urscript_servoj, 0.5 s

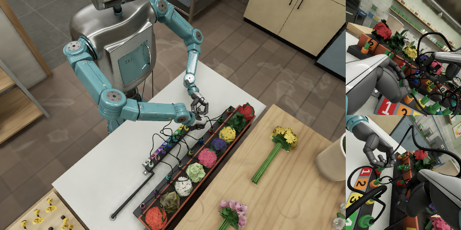R joints 99 17 -113 73 95 -32 -6, 593 -26 950, 12 -7 -99, 50 87 0, 0, tips 18 38 107, 19 50 108, 6 45 63. L joints 40 37 -71 98 135 30 -3, 543 52 927, 41 -89 -22, -91 -42 0, 0, tips 19 -36 106, 19 -54 108, 6 -43 74. Torso joints 337. Base. Camera 790 -507 1945, -30 40 -87, 74 67 5
servoj([1.7202, 0.2999, -1.9792, 1.2769, 1.6532, -0.5534, -0.0985]) # right
rq_move(255) # right
set_thumb([0.018, 0.038, 0.107]) # right
set_index([0.019, 0.050, 0.108]) # right
set_middle([0.006, 0.045, 0.063]) # right
servoj([0.6917, 0.6484, -1.2360, 1.7150, 2.3571, 0.5247, -0.0443]) # left
rq_move(255) # left
set_thumb([0.019, -0.036, 0.106]) # left
set_index([0.019, -0.054, 0.108]) # left
set_middle([0.006, -0.043, 0.074]) # left
set_torso([0.337])
set_base([0.000, 0.000, 0.0000])

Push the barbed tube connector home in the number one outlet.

servoj([1.7169, 0.2953, -1.9748, 1.2656, 1.6611, -0.5581, -0.1096]) # right
set_thumb([0.020, 0.057, 0.095]) # right
set_index([0.023, 0.034, 0.095]) # right
servoj([0.6425, 0.6243, -1.2130, 1.6528, 2.2656, 0.4912, 0.0116]) # left
rq_move(254) # left
set_thumb([0.022, -0.061, 0.089]) # left
set_index([0.025, -0.030, 0.089]) # left
set_middle([0.006, -0.043, 0.069]) # left
